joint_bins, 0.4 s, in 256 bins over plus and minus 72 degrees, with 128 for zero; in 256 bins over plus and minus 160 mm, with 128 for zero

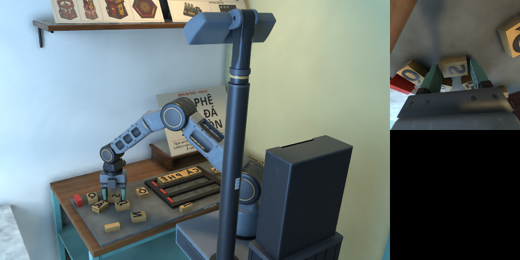R joints -34 47 85 0 48 64, 496 297 38, 0 -1 -100, -49 -87 0, 60. Torso joints 489. Base. Camera -711 695 790, 79 -50 -35, -52 -85 4

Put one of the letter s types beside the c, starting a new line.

128 128 128 128 128 128 109 128 128 128 128
